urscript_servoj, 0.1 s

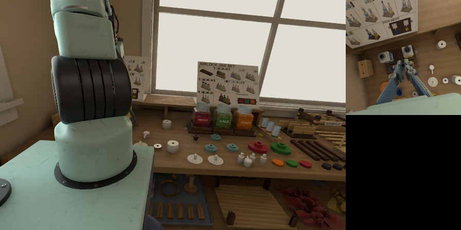R joints -32 22 -21 100 3 37 11, 604 130 1139, 40 0 -92, 1 -100 0, 8. Torso joints 443. Base. Camera -258 -126 1289, 94 -5 -35, -2 -100 8
servoj([-0.5641, 0.3819, -0.3645, 1.7388, 0.0576, 0.6400, 0.1987])
rq_move(240)
set_torso([0.443])
set_base([0.000, 0.000, 0.0000])

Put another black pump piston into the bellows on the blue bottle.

servoj([-0.5634, 0.3822, -0.3645, 1.7383, 0.0582, 0.6406, 0.1977])
rq_move(255)
set_base([0.001, 0.032, 0.0000])
